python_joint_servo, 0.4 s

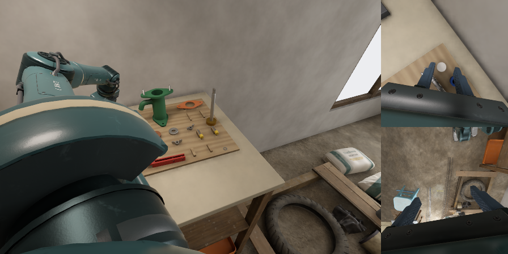R joints -4 119 20 109 122 -93 26, 357 -382 371, 0 0 -100, 0 100 0, 110. L joints 81 94 -117 49 -98 56 84, 160 854 82, -23 44 -87, 89 45 0, 41. Torso joints 420. Base. Head 54 40. Camera 79 69 558, 45 62 -64, 81 -58 0
right.servo_j([-0.073, 2.078, 0.344, 1.894, 2.132, -1.631, 0.448])
right.gripper.move(0.110)
left.servo_j([1.406, 1.633, -2.036, 0.862, -1.706, 0.979, 1.459])
left.gripper.move(0.041)
torso.move(0.420)
base.move(0.000, 0.000, 0.000)
head.move(0.949, 0.700)

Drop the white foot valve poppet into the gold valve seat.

left.servo_j([1.374, 1.616, -2.083, 0.814, -1.623, 0.911, 1.403])
head.move(0.947, 0.700)
